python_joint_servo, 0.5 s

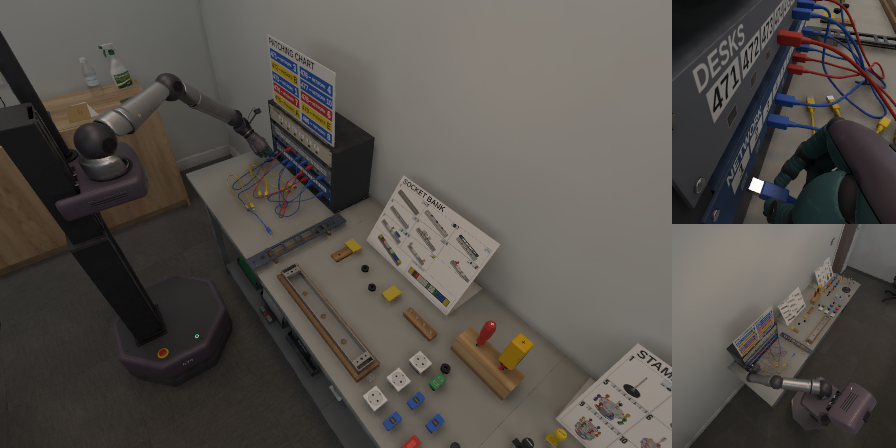R joints -34 84 -14 49 139 -54 -17, 715 170 848, 53 -1 -85, -4 -100 -2, 3, tips 16 34 124, 16 59 125, 7 45 64, -11 42 57, -22 41 52. Torso joints 802. Base. Camera 134 -1226 1842, 41 58 -70, 83 -55 2
arm.servo_j([-0.597, 1.471, -0.252, 0.857, 2.422, -0.943, -0.292])
arm.gripper.move(0.003)
arm.move_thumb(0.016, 0.034, 0.124)
arm.move_index(0.016, 0.059, 0.125)
arm.move_middle(0.007, 0.045, 0.064)
arm.move_ring(-0.011, 0.042, 0.057)
arm.move_little(-0.022, 0.041, 0.052)
torso.move(0.802)
base.move(0.000, 0.000, 0.000)

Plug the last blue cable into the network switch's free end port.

arm.servo_j([-0.584, 1.484, -0.244, 0.810, 2.425, -0.975, -0.313])
arm.gripper.move(0.000)
arm.move_thumb(0.017, 0.040, 0.122)
arm.move_index(0.017, 0.054, 0.123)
arm.move_ring(-0.010, 0.043, 0.056)
arm.move_little(-0.021, 0.041, 0.052)
